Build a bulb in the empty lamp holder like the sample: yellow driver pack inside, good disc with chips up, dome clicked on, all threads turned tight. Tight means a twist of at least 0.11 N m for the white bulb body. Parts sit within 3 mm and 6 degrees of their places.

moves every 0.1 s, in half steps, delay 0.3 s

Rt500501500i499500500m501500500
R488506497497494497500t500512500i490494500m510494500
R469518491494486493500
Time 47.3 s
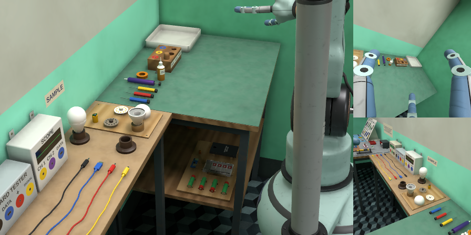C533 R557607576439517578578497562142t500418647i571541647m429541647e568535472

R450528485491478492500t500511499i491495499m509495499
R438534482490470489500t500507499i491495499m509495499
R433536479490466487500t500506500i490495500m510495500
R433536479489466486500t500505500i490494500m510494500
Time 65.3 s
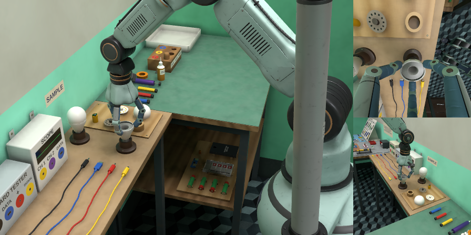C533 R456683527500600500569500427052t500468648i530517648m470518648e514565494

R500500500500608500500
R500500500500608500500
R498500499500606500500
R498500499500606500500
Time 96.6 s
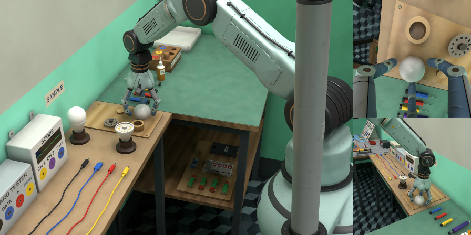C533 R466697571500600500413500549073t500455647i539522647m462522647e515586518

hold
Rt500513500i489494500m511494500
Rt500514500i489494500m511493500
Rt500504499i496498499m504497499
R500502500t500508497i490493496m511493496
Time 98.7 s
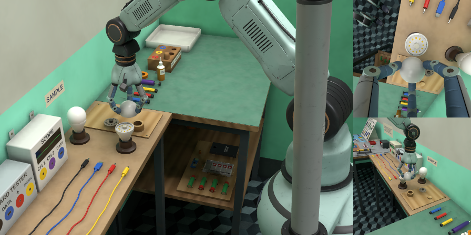C533 R458675536500600501413499549050t500467646i529517646m472516646e518564498

Ri484490494m518491494
hold
hold
hold
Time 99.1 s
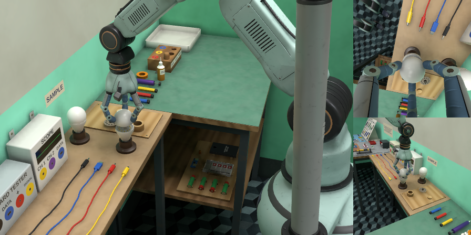C533 R456675527500600500413500549050t500467646i529517646m472516646e517561492

hold
hold
R500514500
R500526500
R500526500
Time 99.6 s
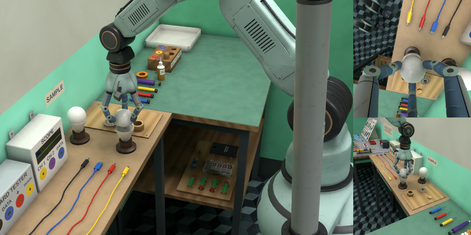C533 R456675527500600500413500549050t500468646i529517646m472517647e517561492

R502520501
R502512501
R500504500
hold
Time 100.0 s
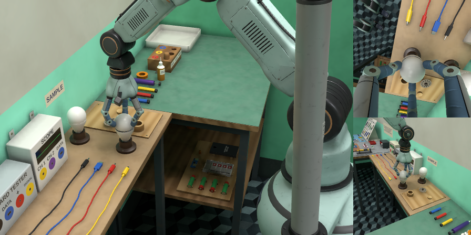C533 R456679527500600500413500549050t500468646i530517646m472517647e516563493

hold
R500510500t500518494i477487490m523487490
R500516500t500519493i475486489m525486488
R500522500
R500528500t500520493
R500532500
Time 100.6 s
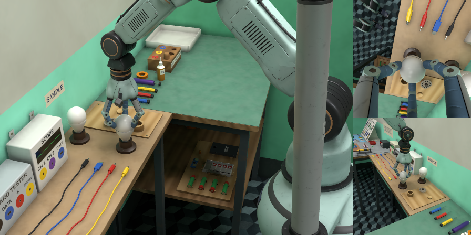C533 R456680527499600500413499549050t500468646i529517646m472517646e516563493

R500534500
R500536500
hold
hold
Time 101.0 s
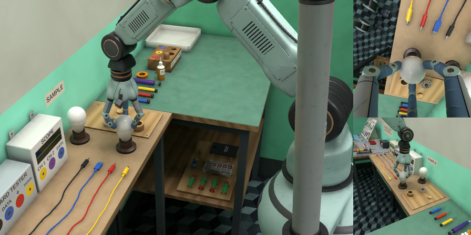C533 R456681527499600500413499549050t500468646i529516645m473516645e515564494

R499524502t500515496i481489494m518489494
R499516502t500512497i485492496m514491496
R500508500t500509498i488493497m511493497
R500500500t500508498i490495498m509494498
R500496500t500507498i492496498m508495498
R500492500t500506499i493496499m507495499
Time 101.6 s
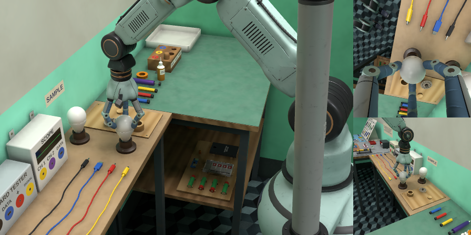C533 R456680527499600500413500549050t500468646i530517645m472517645e515564494

R500490500t500505499m506496498
R500486500i494497498m506496498
Rt500504499i494497498
Rm505498498
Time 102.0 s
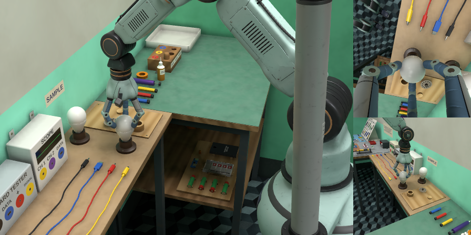C533 R456680527500600500413500549052t500467646i530517646m471517647e516563493

Ri497499500m503499500
hold
hold
R500502500
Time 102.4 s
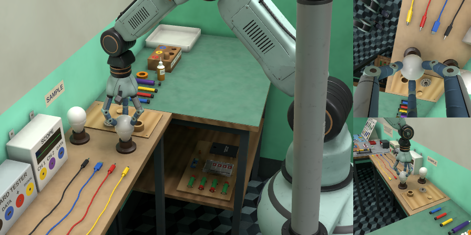C533 R456678527500600500413500549047t500469646i528516646m474515646e516562493

Rt500501500
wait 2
R500498500t500501500i499499500m501500500
R500492500t500501500i500500501m500500501
R500474500501500503500t500498500i502501500m498501500
R502452501504500506500t500495500i504503500m495503500
R509434508508502512500t500482500i514509500m485509500
R517430516512506516500t500478500i518511500m480511500
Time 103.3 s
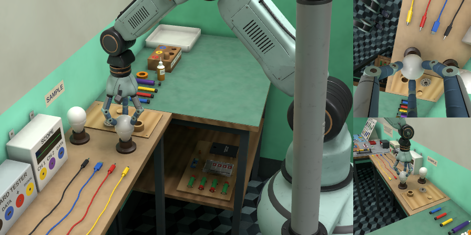C533 R456677527500600500413500549047t500469646i528516646m474515646e517562493

R524438526517508521500t500482500
R528450532518508523500t500490500
R530458535517510525500i504502500
R532462538517510525500m498501500
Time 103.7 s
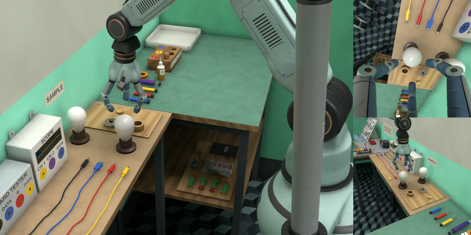C533 R458664529491599506414489551074t500454647i539523647m462522647e525553489

R532462536519510526500
R530464535517510525500
R524468530515508522500
R518476523511506516500
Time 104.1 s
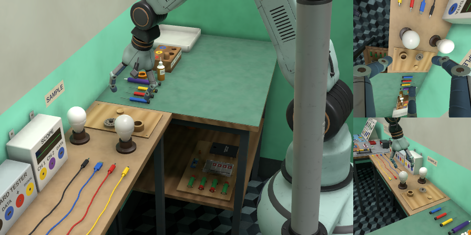C533 R463654537474594520422467553094t500445647i548527647m453527647e538545484

R510488513507504510500
R503498503
hold
R500500500
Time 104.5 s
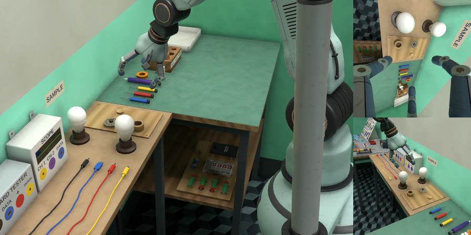C533 R469647543461586532432449553095t500445647i548528647m452527647e547540480

hold
hold
hold
hold
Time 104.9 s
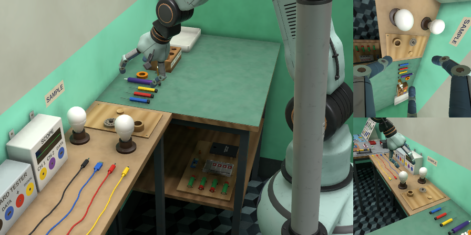C533 R469647544460585533433448553095t500445647i548527647m452527647e547540479

hold
hold
hold
hold
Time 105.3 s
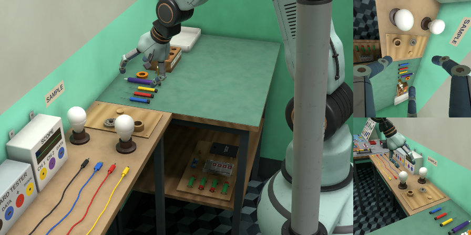C533 R469647544460585533433448553095t500445647i548528647m452527647e547540479

hold
hold
hold
hold
